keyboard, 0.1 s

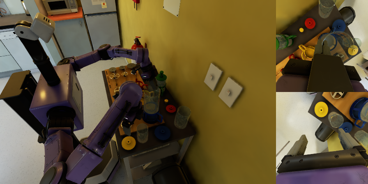R -39 571 370, 0 100 0, 47 0 89, 94. L 86 577 627, 38 90 -20, -47 0 -88, 5. Base. Camera 818, -2 70 71, 100 3 0

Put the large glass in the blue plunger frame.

L> d1 e2 x5
